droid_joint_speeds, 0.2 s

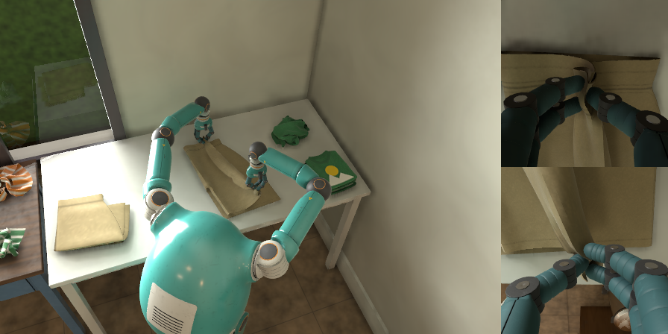R joints 119 39 -78 94 -81 89 -60, 470 16 119, 0 0 -100, 78 -62 0, 0, tips 0 -5 145, 12 7 145, -12 8 146. L joints 109 61 -93 45 -72 82 -32, 654 398 60, -1 1 -100, 78 -62 -1, 0, tips 0 10 145, 12 -8 146, -12 -8 146. Torso joints 400. Base. Camera -599 -453 1608, 59 28 -76, 46 -89 4

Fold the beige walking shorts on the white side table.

[-0.19, 0.06, -0.09, -0.10, -0.16, -0.12, -0.21, 1.00, 0.000, 0.000, 0.000, 0.000, 0.000, 0.000, 0.000, 0.000, 0.000, -0.05, -0.06, 0.00, -0.06, 0.00, -0.04, -0.02, 1.00, 0.000, 0.000, 0.000, 0.000, 0.000, 0.000, 0.000, 0.000, 0.000, 0.000, 0.000, 0.000, 0.00]
